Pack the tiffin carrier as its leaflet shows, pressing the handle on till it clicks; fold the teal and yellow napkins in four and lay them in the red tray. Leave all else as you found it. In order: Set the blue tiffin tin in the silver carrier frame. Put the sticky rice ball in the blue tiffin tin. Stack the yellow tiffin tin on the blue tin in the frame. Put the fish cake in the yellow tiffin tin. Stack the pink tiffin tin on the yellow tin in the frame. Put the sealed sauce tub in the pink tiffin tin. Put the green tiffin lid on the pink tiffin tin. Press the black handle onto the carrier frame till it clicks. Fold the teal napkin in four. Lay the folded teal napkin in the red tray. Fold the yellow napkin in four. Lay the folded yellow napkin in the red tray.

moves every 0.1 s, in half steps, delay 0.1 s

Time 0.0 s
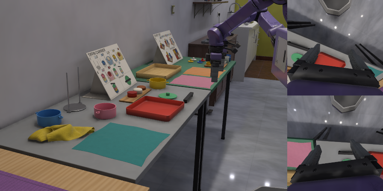C517 R611598700500600500484500401094e674520750 L585594624500600500484500401094e636491577

hold
B501500503
B504500513
B508500526
R496500497 L496502497 B512500540
B515501551
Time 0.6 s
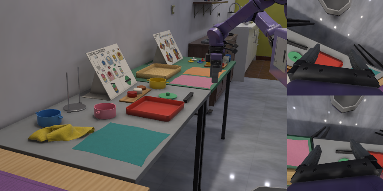C517 R605598697500600500489500401094e668520749 L584594619500600500489500401094e636491575

L497502495 B518501561
R498500498 B521501568
R498500498 B523502574
B524502579
L500500498 B524502579
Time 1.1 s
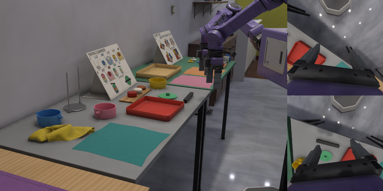C517 R577598669500600500516500401094e622519736 L577594589500600500516500401094e641491560

B524502577
B523502575
B522502570
B519501562
B516501552
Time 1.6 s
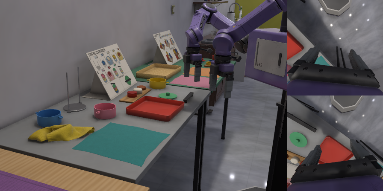C517 R559598638500600500540500408094e590519717 L579594560500600500540500408094e646491549

B513501542
R504498503 L502498502 B509501530
B505500517
R503500505 L499498504 B504500506
B509500501
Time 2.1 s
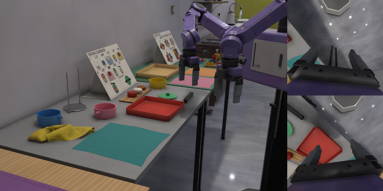C517 R554598623500600501550501413094e572519701 L582594547500600500550500413094e651491544

R499500504 B519500499
B532500499
B543500499
B551500499
B558500499
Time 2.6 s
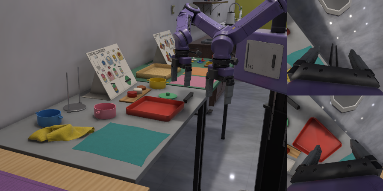C517 R541598616500600500550500413094e561520696 L569594541500600500550500413094e641491538

B564500499
B568500499
B569500499
B569500499
B566500499
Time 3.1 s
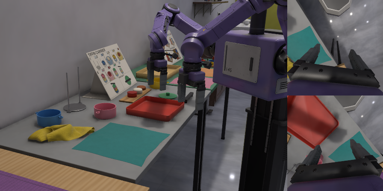C517 R511598599500600500550500413094e533519679 L539594523500600500550500413094e612491521

B562500500
B555500500
B548500500
B538500500
B528500500
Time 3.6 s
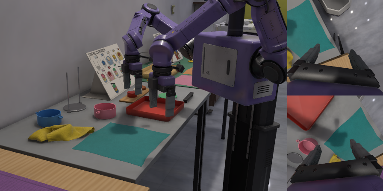C517 R485599584500600500550500413094e506519664 L513594509500600500550500413094e585491506

B516500500
B506500498
B503500493
B506500484
B512500472
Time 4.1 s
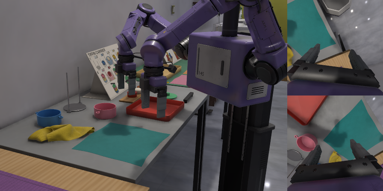C517 R481598583500600500548500413094e499519661 L507594507500600500548500413094e577491502

L494504499 B516499461
L494504501 B520499451
R499500504 B524499443
B527498436
L500498502 B529498428
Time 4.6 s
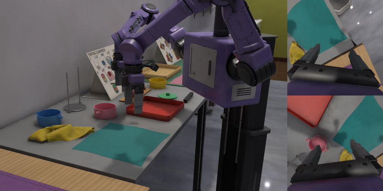C517 R474598598500600500534500406094e505520670 L488594519500600500534500406094e558491502

B531498424
L498500502 B533498421
B535497417
B535497415
B534497417
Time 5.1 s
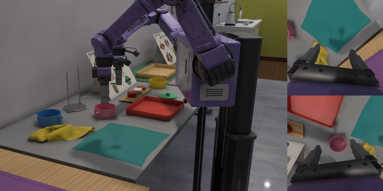C517 R469598625500600500505500400094e519520686 L460594546500600500505500400094e523491509

B533497420
R502500500 B533497423
B531498428
B528498434
B525498440
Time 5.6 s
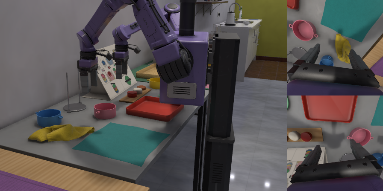C517 R472598653500600500477500403094e537520697 L440594579500600500477500403094e491491527

B522498447
B518499457
R500498498 B514499467
L501500496 B509499477
R499498496 B505499487
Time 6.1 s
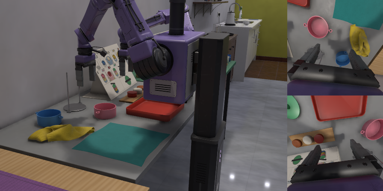C517 R477598669500600500461500408094e550520701 L434594601500600500461500408094e473491542

L501498496
L501498496
hold
hold
hold
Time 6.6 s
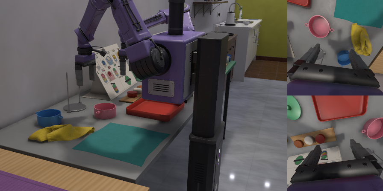C517 R478598669500600500460500408094e551519702 L434594602500600500460500408094e471491544

L484510501500500500493 B500500500
L467522504500500500479
L442540505
L423552508500500500486
L413560508
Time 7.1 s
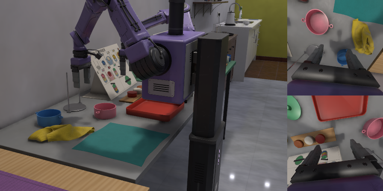C517 R478598669500600500460500408094e551519702 L427598602500600500460500408060e467494546

L409560509500498500486
L411560507
L411560507502498502488
L415562508502500502500
L421562509502500502495
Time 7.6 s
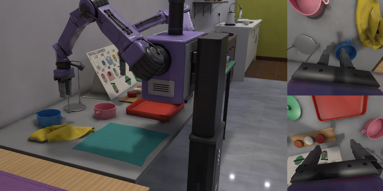C517 R477598669500600500460500408094e551519702 L406612604501600500461500408033e453508552

L438566506
L454568505
L475568505
L489564504
L497552504
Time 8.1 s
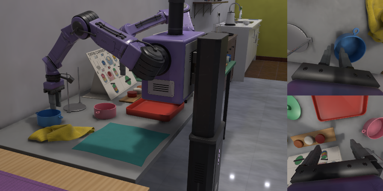C517 R477598669500600500460500408094e551519702 L395628606501600500461500408028e445524557

L502538502
L502522502
hold
L500502500
hold
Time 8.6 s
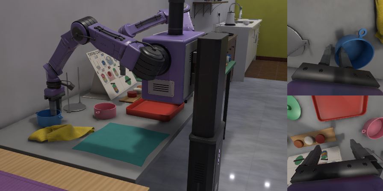C517 R477598669500600500460500408094e551519702 L395634606500600500461500408028e443530559

hold
L500500500500500500472
hold
hold
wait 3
L500488498
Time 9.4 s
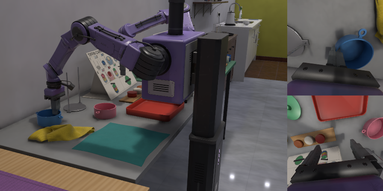C517 R477598669500600500460500408094e551519702 L395634606500600500461500408004e443530559

L500472498
L500450498
L502434498500504500500
L504418499498510500500e512454478
L509406498498518500500
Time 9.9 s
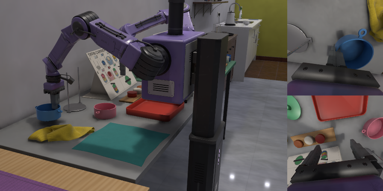C517 R477598669500600500460500408094e551519702 L395625606500600501460501408004e445525557

L511396498498524500500
L515390497500528500500
L515386497500530500500
L515386497500530500500
L515388497498532500500
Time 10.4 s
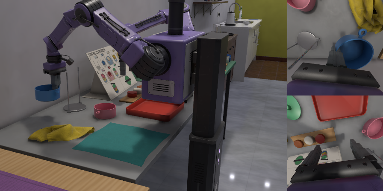C517 R477598669500600500460500408094e551519702 L398601605500600500443500418004e449512550

L515390499498532500500
L517400507498534500500
L521414518500536500500
L526440534500540500500
L528466546500540498500
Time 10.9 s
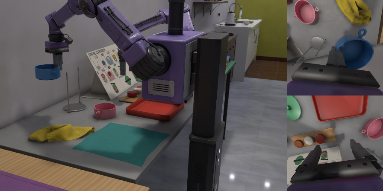C517 R477598669500600500460500408094e551519702 L402579607500600500423500436004e455503545

L531486553498540500500e495514524
L530494557500540500500
L531496559500542500500
L531494559500542500500
L531496559500540500500
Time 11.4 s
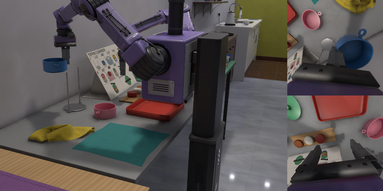C517 R477598669500600500460500408094e551519702 L409575620500600500406500465004e454506550

L531496559500540500500
L531496559500540500500
L532496557502540500500
L532496557502540500500
L532500557502540500500
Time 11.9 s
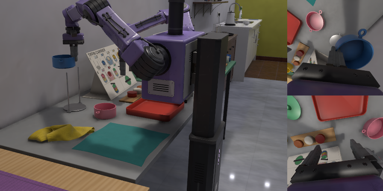C517 R477598669500600500460500408094e551519702 L416575633500600500400500497004e455511559

L529516552500538502500
L524538545500532502500
L515554529500520502500
L508560514
L502554502
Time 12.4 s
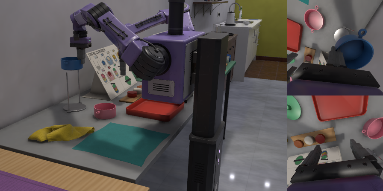C517 R478598669500600500460500408094e551519702 L421582643500600499402500521004e457518568

L500540498
L500522498
hold
hold
hold
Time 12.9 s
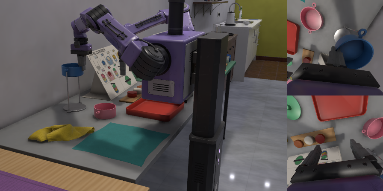C517 R477598669500600500460500408094e551519702 L421589643500600500402500521004e456520568

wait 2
L500500500
L500502500
L500506500
L500510500
L500512500
L500512500
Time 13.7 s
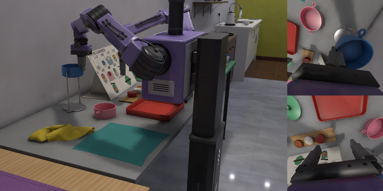C517 R477598669500600500460500408094e551519702 L421590643500600500402500521004e455520568

L500512500
L500512500502502500500
L500512498
L500512498
L500512498
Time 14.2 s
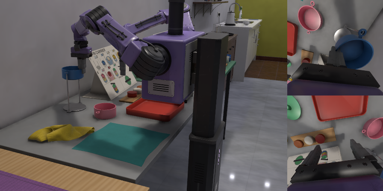C517 R477598669500600500460500408094e551519702 L421593644500600500402500522004e455521568

L500510500
L500506500
hold
L500500500
hold
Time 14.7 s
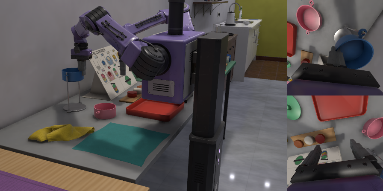C517 R477598669500600500460500408094e551519702 L421595643500600500402500522004e455521568

hold
L500508500
L500520500
L500534498
L500544500e489522504
L500550500500498500500
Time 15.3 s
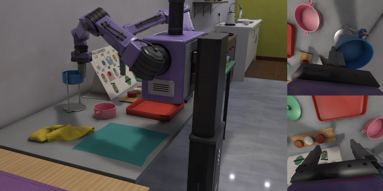C517 R477598669500600500460500408094e551519702 L421599643500600500402500522004e454523569

L500552500
L500552500
L500552500500500500500
L502552500
L500550500
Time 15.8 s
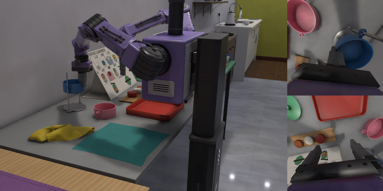C517 R477598669500600500460500408094e551520702 L421612644500600500402500521004e452528570

L500552500
L500550500
L500552500
L500550500
L500542498
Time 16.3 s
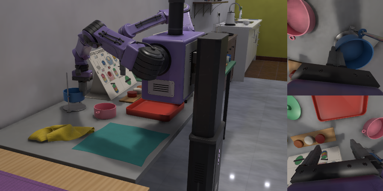C517 R477598669500600500460500408094e551520702 L421624644500600500402500521004e451535572

L500530498
L500516500
hold
hold
hold
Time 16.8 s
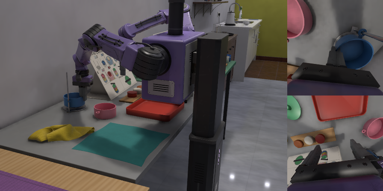C517 R477598669500600500460500408094e551520702 L421629644500600500402500521004e451539574

hold
L500500498
L500502498
L500504500
L500506500
L500506500
L500506500
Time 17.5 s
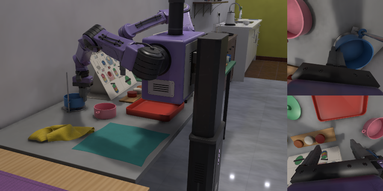C517 R477598669500600500460500408094e551520702 L421630644500600500402500521004e451539574

L500504500
L500504498
L500506498
L500506498
L500506500
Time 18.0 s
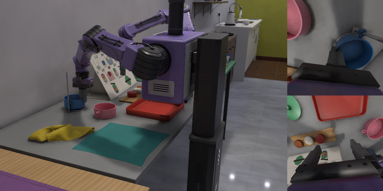C517 R477598669500600500460500408094e551520702 L421632643500600500402500521004e451540574

L500506500
L500506500
L500498500
hold
hold
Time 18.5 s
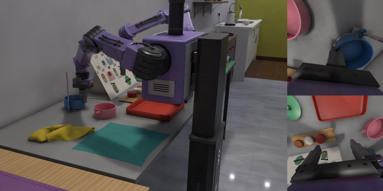C517 R478598669500600500460500408094e551520702 L421632643500600500402500521004e451541574

hold
hold
hold
L500500498500500500520
hold
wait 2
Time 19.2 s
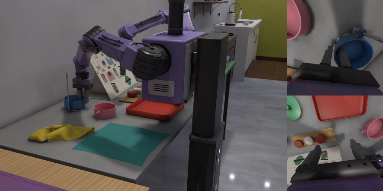C517 R477598669500600500460500408094e551520702 L421632643500600500402500521024e451540574

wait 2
R502504509500494500500 L500490500
R507510518500486500497 L502478500
R512518533500474500500 L500462502
R516524542500468500500 L502452500
R517526548500464500500 L507446497
